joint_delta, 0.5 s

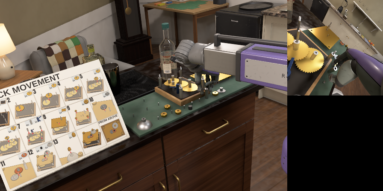R joints -32 90 101 -37 -94 95, 603 219 54, 0 0 -100, 44 -90 0, 24, tips 15 28 122, 24 68 123, 6 67 123, -9 32 78, -19 32 70. Torso joints 710. Base. Camera -411 626 599, 88 -13 -45, -21 -97 -12

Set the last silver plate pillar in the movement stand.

R500499500500501501481t500509500i500489499m500491500r500500499l500500501
